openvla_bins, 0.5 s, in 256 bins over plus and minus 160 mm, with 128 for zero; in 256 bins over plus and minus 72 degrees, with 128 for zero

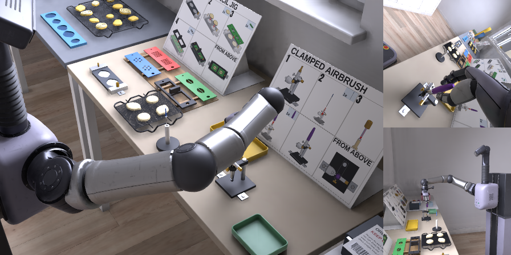R 112 42 1293, 1 80 59, -57 -48 67, 17, tips 12 24 104, 20 53 105, 5 54 106, -8 36 47. Base. Camera 972, -1 -80 -61

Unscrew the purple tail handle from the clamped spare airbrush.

127 128 129 129 206 188 54 128 128 128 128 128 128 128 128 128 128 127 131 128 128 128
